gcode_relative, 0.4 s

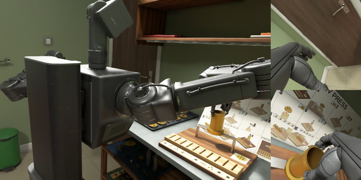R 526 -280 1017, -1 1 -100, 89 -45 -1, 49, tips 12 7 105, 21 69 105, 5 70 105, -8 35 48, -18 35 43. L 294 608 1079, 31 14 -94, -85 -40 -34, 81, tips 13 10 103, 18 -89 104, 3 -90 105, -11 -90 102, -24 -88 86. Base. Camera -324 -514 1304, 73 65 -24, 67 -74 6

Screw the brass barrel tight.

T1 G91 G1 X-0.1 Y-0.2 Z0.3 A-0.2 B0.0 C-3.4 S34.8
T1 M100 (index) -1.1 -0.3 0.6
T2 G91 G1 X0.1 Y0.5 Z-0.3
